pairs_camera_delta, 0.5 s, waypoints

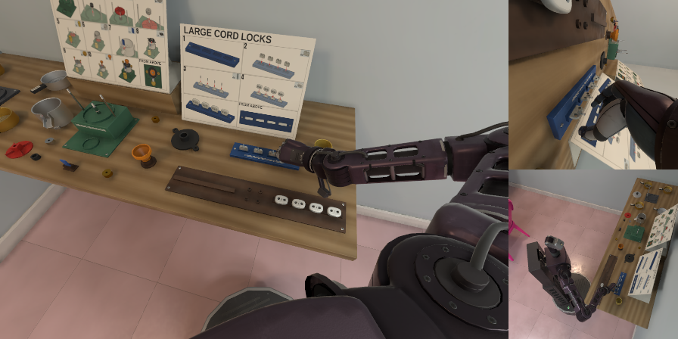R 105 -52 650, 9 -27 96, -99 -15 5, 26, tips 12 13 104, 13 66 105, 5 37 63, -8 34 55, -18 33 50. Base. Head -22 54. Camera 550, 0 -58 -81

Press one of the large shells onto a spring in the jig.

position x=+15 y=+8 z=-24 rotation rx=-19.8 ry=-2.6 rz=+2.7 grip=-1 thumb thumb_x=+0 thumb_y=+0 thumb_z=+0 index index_x=+0 index_y=+0 index_z=+0 middle middle_x=+0 middle_y=+0 middle_z=+0 ring ring_x=+0 ring_y=+0 ring_z=-2 little little_x=+0 little_y=+0 little_z=-1 | head pan=+0.6 tilt=-0.1
